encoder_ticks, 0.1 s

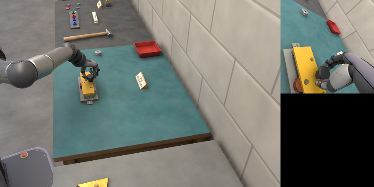R joints 146 65 34 129 75 48 -128, 458 -169 69, 0 1 -100, 97 23 0, 31, tips 13 16 104, 20 60 105, 5 60 105, -9 35 47. Torso joints 693. Base. Camera 137 -1276 830, 37 70 -60, 89 -46 1
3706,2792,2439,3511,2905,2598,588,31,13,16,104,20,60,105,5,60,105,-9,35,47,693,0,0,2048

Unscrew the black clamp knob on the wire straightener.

3705,2781,2442,3513,2898,2609,615,17,13,18,104,20,59,105,5,59,105,-9,36,47,693,0,0,2048
